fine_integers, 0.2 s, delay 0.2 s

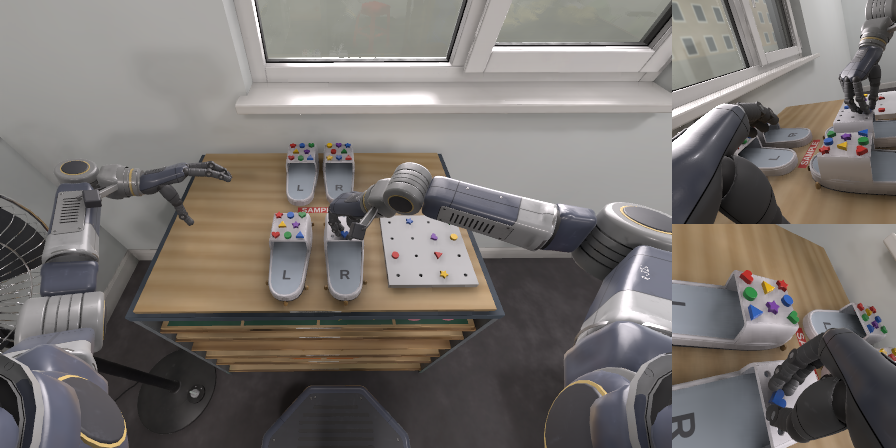R 493 -20 97, 0 1 -100, 63 78 1, 13, tips 14 31 125, 24 58 126, 6 61 125, -10 41 62, -21 39 56. L 543 298 156, -8 -65 -76, -52 68 -53, 96, tips 15 23 117, 21 -116 118, 4 -117 119, -12 -117 115, -28 -114 95. Base. Head 0 52. Camera 109 1 622, 61 0 -79, 0 -100 0
49256,-2002,9707,10434,29628,196,1311,1400,3134,12491,2385,5753,12575,588,6135,12535,-956,4089,6173,-2128,3938,5643,54312,29771,15622,6961,-26346,9415,9600,1523,2313,11733,2137,-11590,11801,403,-11685,11945,-1224,-11703,11536,-2774,-11410,9504,0,0,0,-25,9065

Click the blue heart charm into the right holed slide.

49252,-1998,9712,10433,29628,201,1836,1494,3003,12489,2388,6405,12577,588,6273,12530,-956,4089,6373,-2128,3938,5843,54302,29760,15632,6963,-26348,9412,9561,1509,2301,11737,2141,-11659,11726,408,-11689,11940,-1219,-11720,11529,-2766,-11389,9472,4,-6,-1,-27,9065
